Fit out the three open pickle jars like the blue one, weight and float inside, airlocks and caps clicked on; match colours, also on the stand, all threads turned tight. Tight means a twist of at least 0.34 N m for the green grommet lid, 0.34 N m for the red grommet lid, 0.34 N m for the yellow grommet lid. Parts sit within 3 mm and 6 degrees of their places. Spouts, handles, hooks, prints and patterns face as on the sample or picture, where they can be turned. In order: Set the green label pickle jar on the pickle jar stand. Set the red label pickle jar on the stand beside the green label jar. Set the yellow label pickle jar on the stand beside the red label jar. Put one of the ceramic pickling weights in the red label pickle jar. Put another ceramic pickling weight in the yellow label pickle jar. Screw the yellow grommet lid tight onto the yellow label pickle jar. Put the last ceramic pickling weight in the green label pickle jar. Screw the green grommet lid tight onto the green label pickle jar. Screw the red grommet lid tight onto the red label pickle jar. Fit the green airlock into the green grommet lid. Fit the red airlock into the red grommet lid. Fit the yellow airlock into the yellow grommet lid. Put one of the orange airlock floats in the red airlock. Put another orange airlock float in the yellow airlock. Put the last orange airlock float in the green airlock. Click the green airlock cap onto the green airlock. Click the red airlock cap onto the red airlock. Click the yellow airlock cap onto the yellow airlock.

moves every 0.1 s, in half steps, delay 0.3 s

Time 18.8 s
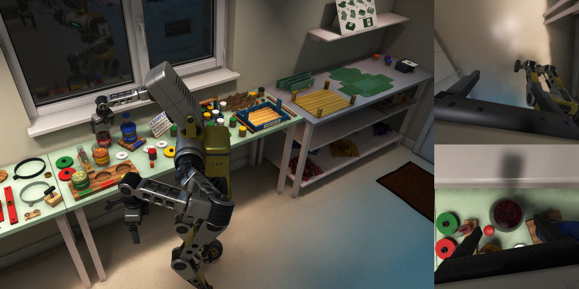C538 R335790656476594524569500572110e418729656 L434745442500600500496500600110e503703428

R493520507
R489540511
R486554515e486518484
R486558515e480518480
R487552513e484522480
R491538509
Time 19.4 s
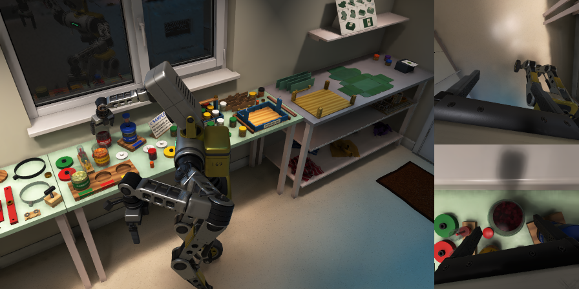C538 R333795657476594524569500572110e417731655 L434745442500600500496500600110e503703428

R493524507
R496510504
hold
hold
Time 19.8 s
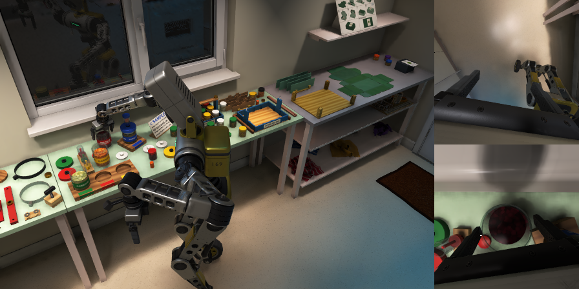C538 R331806660476594524569500572110e413735651 L434745442500600500496500600110e503703428

R500500500500502500460
R500500500500502500460
R500500500500500500460
R500500500500500500490
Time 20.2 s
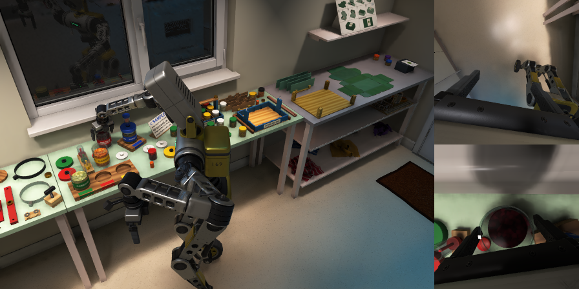C538 R330807660476594524569500572110e413736650 L434745442500600500496500600110e503703428

R500498500500500500490
R502488498500500500490
R507474495
R518448484500498502500
R533430471500496502500
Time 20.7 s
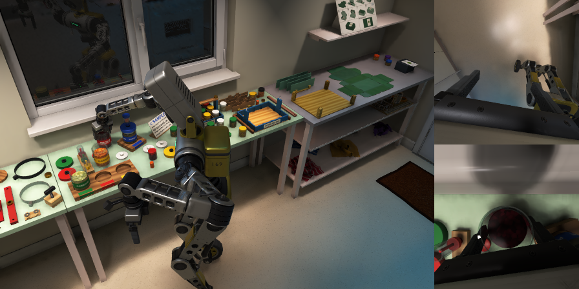C538 R330807660476594524570500571083e413736650 L434745442500600500496500600110e503703428

R553426457
R566436447500498500500
R577456440500496500500
R583474437500496500500
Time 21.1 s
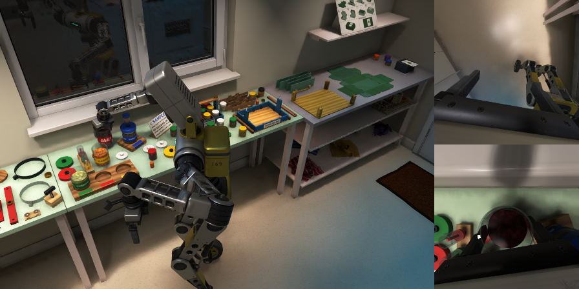C538 R334799657475594523569500573083e417731655 L433745442500600500496500600110e503703428

R586488433500496500500
R580494426
R566498415498496500500
R547500404
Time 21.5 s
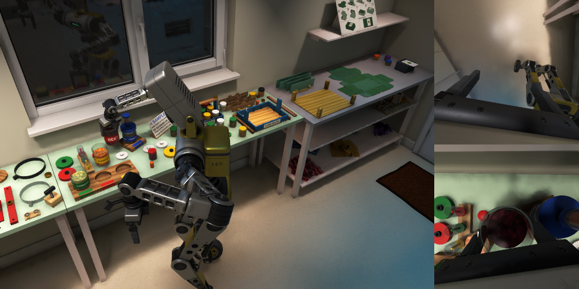C538 R350790645475594523567500574083e428727664 L433745442500600500496500600110e503703428

R519502397500496500500e451496467
R496500393500496500500e433494450
R473498394500496500500e426494438
R458500401500496500500e427496430
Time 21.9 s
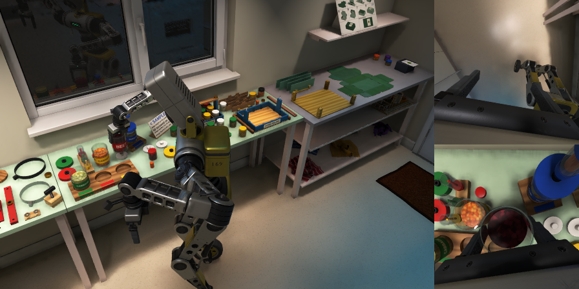C538 R364790628474594522565500576083e429727665 L434745442500600500496500600110e503703428

R450502406e430498420
R448502406500496502500
R453508414
R460510427
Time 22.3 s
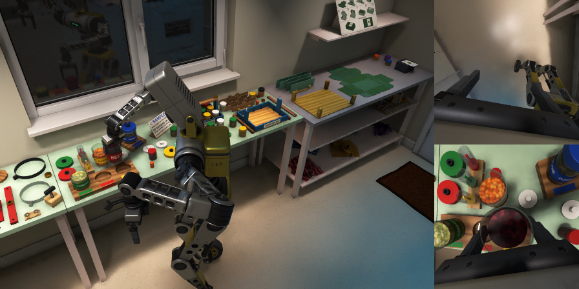C538 R359791606474594522563500577083e414726652 L434745442500600500496500600110e503703428

R476520457500498500500
R492522483
R500518500
R500506502
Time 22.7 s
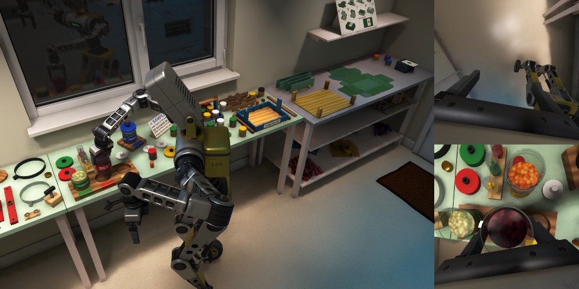C538 R349793588473594521562500578083e403728635 L433745442500600500496500600110e503704428

hold
R502496500
hold
hold
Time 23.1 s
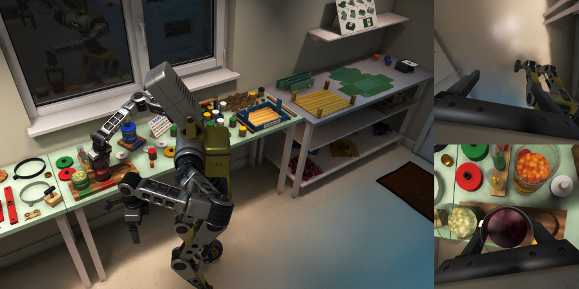C538 R348798586473594521561500579083e401730633 L433745442500600500496500600110e503704428

R502506498
R502516498
R502524498
R500526498
R500522498
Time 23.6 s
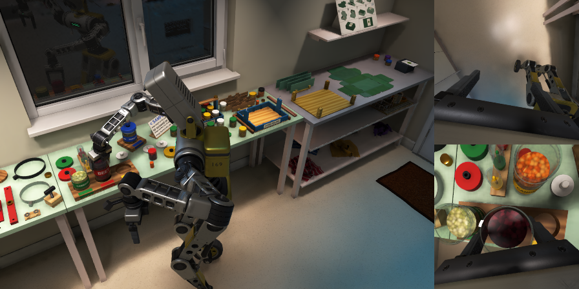C538 R348799586473594521561500579083e401730633 L433745442500600500496500600110e503704428

R500514500
R500504500
R502498498
hold
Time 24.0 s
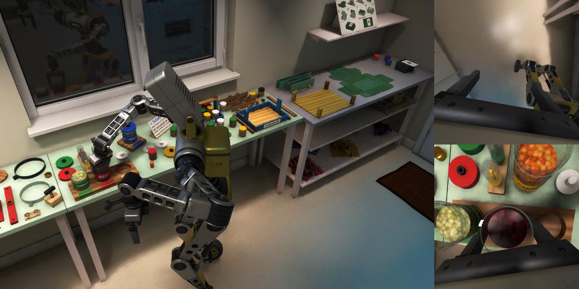C538 R348805585473594521561500579083e401733632 L433745442500600500496500600110e503704428

hold
R500502500498500500521
hold
hold
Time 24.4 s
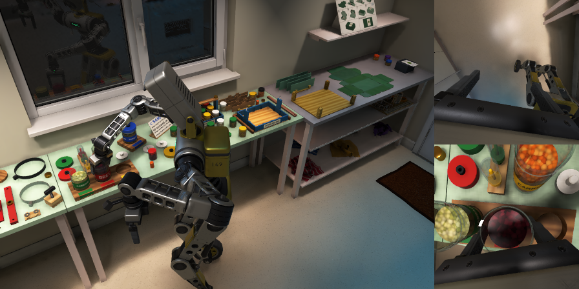C538 R348806585473594521561500579083e401734632 L433745442500600500496500600110e503704428

R502502500
R502496500
R502484500
R500462500
R500438500
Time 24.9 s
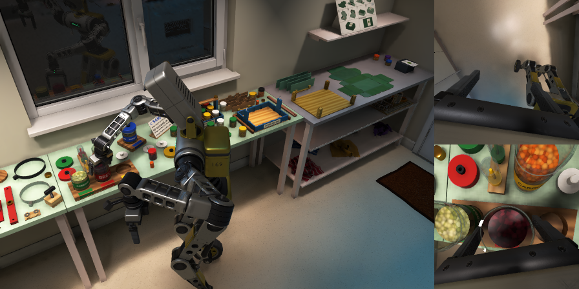C538 R348806585473594520561501579104e401734632 L434745442500600500496500600110e503704428

R500430502500504498500
R500438504498512498500
R496454516494526495500
R494470534491546491500
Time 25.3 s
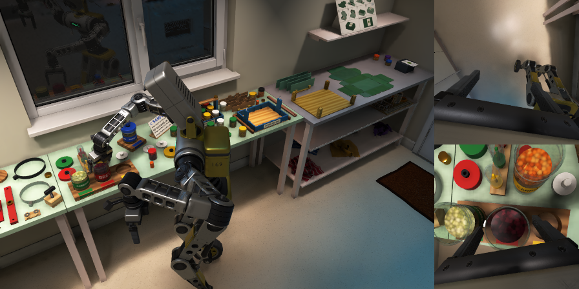C538 R348798585473594520561501579104e402730633 L434745442500600500496500600110e503704428

R491482549487562489506
R488490559485568490500
R485494563485568492500
R483496565483568494500
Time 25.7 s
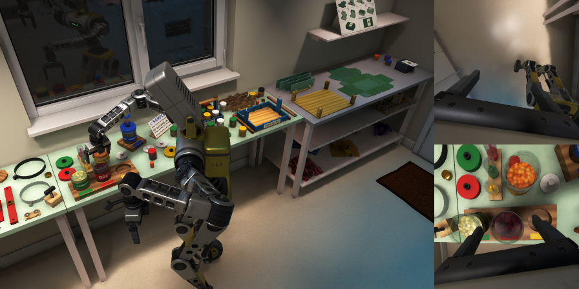C538 R347787589481596521576501565104e402726634 L434745442500600500496500600110e503704428

R481498564480568496500
R479500566482568500500
R479504562484564502500
R482510554486558502500
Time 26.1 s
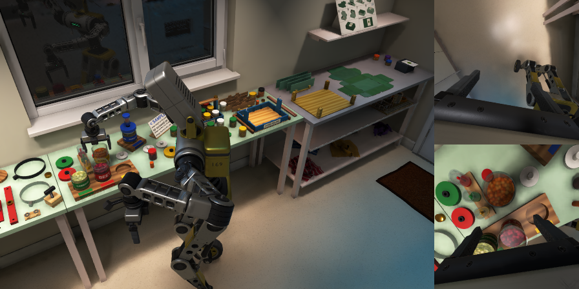C538 R344786602497599515598500520110e404727637 L434745442500600500496500600110e503704428

R486518539490542503500
R492526519494522501500
R497522506
R500514500
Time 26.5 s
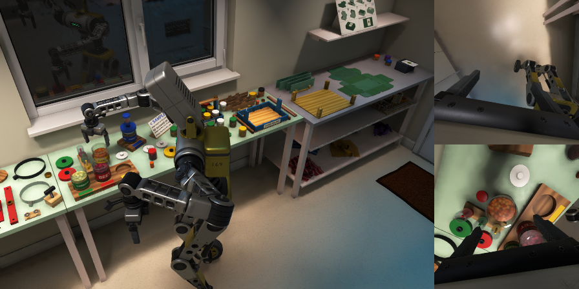C538 R340787615501600502596500472110e406730642 L434745442500600500496500600110e503704428

hold
R500502500
hold
hold
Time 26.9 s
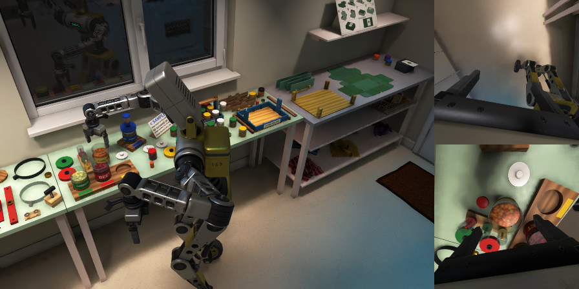C538 R339791618500600500593499463110e407732642 L434745442500600500496500600110e503704428

R500510502
R498520502
R498538502
R500550500
R500556500
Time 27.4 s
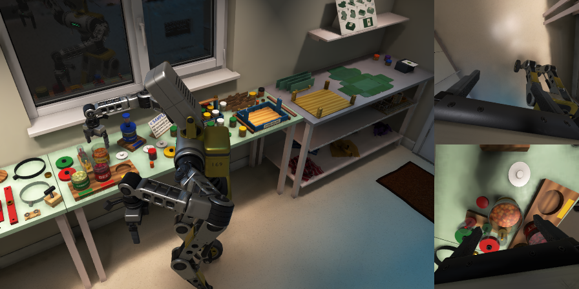C538 R339792618500600500593500463110e407732642 L434745442500600500496500600110e503704428

R500550500
R500538500
R500524500
R500510500
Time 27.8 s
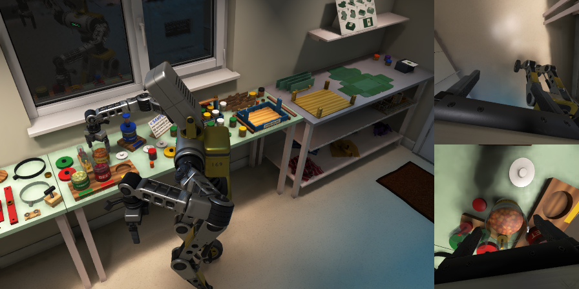C538 R339802618500600500593500463110e406737641 L434745442500600500496500600110e503704428

R500504500
hold
R500500500500500500460
R500500500500500500460
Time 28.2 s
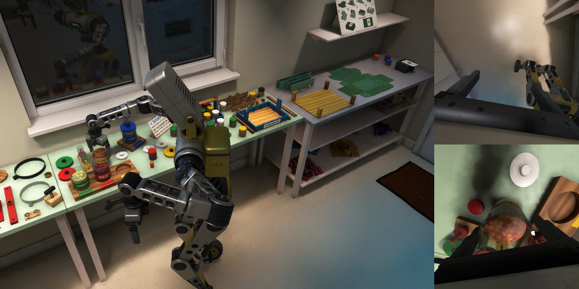C538 R339807618500600500593500463110e406739640 L434745442500600500496500600110e503704428

R500500500500500500460
R500500500500500500460
R500500500500500500490
R500500500500500500490
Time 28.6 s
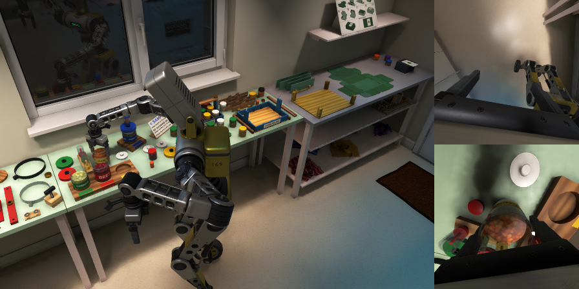C538 R339808618500600500593500463083e406739640 L434745442500600500496500600110e503704428

R500492500500500500490
R500480500
R506458497
R519436488e515464526
R545430477e526462541
R573444462e535468550
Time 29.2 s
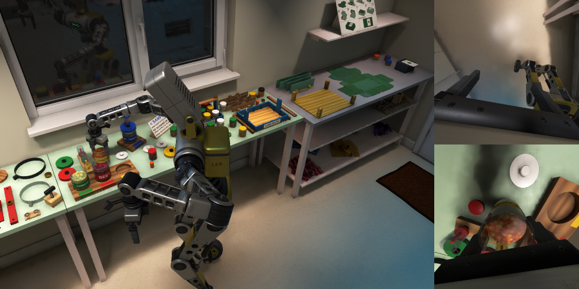C538 R339806618501600500593499463083e406739640 L433745442500600500496500600110e503704428

R592466454500502500500
R598480448
R596492450
R590500453
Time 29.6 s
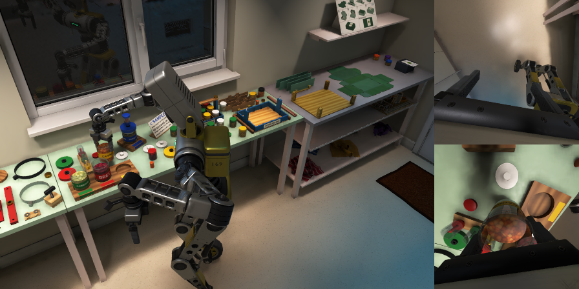C538 R351794612500600500593500463083e411732648 L433745442500600500496500600110e503703428

R568512465
R536522482
R513524493
R502514498
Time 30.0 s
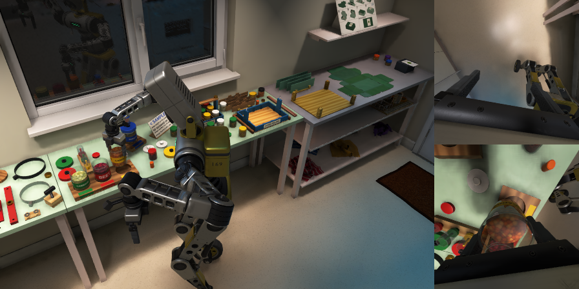C538 R370793602500600500593500462083e417731656 L433745442500600500496500600110e503703428

R500504498
hold
hold
hold
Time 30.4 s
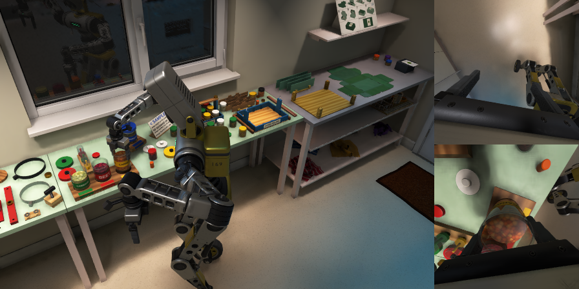C538 R373798601500600500593500462083e418733656 L433745442500600500496500600110e503703428

R498504498
R498514498
R500524500
R500526500
R500522500
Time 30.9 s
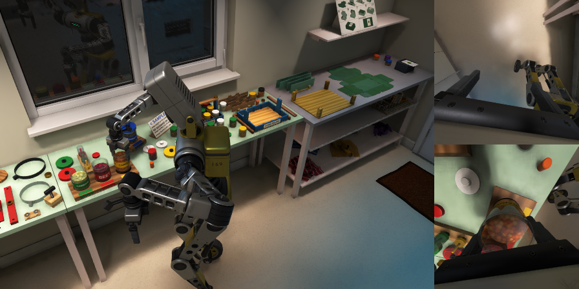C538 R373800600500600500593500462083e418734656 L434745442500600500496500600110e503703428

R500514500
hold
R500498500
hold
